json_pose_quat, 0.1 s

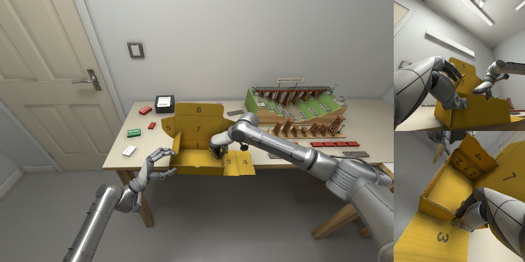R 648 -117 869, 5 -8 -99, 23 97 -7, 0, tips 17 40 134, 23 53 134, 6 54 135, -11 55 131. L 561 86 940, 40 -91 -12, -47 -9 -88, 58, tips 13 -15 134, 25 -88 135, 6 -89 135, -11 -85 131. Base. Camera 136 -1 1480, 75 -2 -66, -2 -100 0
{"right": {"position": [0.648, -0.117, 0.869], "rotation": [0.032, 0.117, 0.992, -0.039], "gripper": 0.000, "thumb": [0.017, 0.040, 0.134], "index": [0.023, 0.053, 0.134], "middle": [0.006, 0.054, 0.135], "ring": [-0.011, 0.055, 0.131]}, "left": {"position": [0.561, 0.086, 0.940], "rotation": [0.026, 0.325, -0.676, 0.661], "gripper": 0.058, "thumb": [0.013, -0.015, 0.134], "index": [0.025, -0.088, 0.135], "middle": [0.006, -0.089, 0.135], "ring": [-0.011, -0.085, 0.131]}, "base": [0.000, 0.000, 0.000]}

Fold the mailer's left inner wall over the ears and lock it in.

{"right": {"position": [0.647, -0.118, 0.859], "rotation": [0.028, 0.118, 0.992, -0.041], "thumb": [0.020, 0.067, 0.123], "index": [0.022, 0.041, 0.129], "middle": [0.006, 0.048, 0.131], "ring": [-0.011, 0.051, 0.129]}, "left": {"position": [0.563, 0.084, 0.939], "rotation": [0.027, 0.311, -0.695, 0.647], "gripper": 0.042, "thumb": [0.011, -0.022, 0.134], "index": [0.025, -0.083, 0.135], "middle": [0.006, -0.087, 0.135], "ring": [-0.011, -0.083, 0.131]}}
